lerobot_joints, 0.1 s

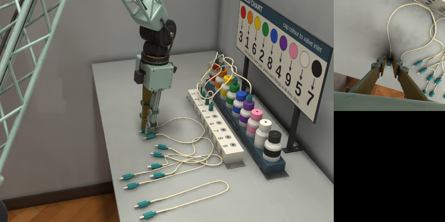R joints 45 35 110 6 42 -153, 522 -466 876, -3 13 -99, -97 -23 0, 26. Torso joints 37. Base. Camera -559 -277 1630, 82 -19 -54, -24 -97 -1
{"j1.pos": 45.4, "j2.pos": 35.1, "j3.pos": 109.9, "j4.pos": 6.1, "j5.pos": 41.9, "j6.pos": -153.3, "grip.pos": 15, "t1.pos": 36.9, "forward.pos": 0.0, "left.pos": 0.0, "turn_left.pos": 0.0}

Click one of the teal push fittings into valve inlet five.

{"j1.pos": 45.4, "j2.pos": 35.2, "j3.pos": 110.0, "j4.pos": 6.1, "j5.pos": 41.8, "j6.pos": -153.3, "grip.pos": 9, "t1.pos": 36.8, "forward.pos": 0.0, "left.pos": 0.0, "turn_left.pos": 0.0}
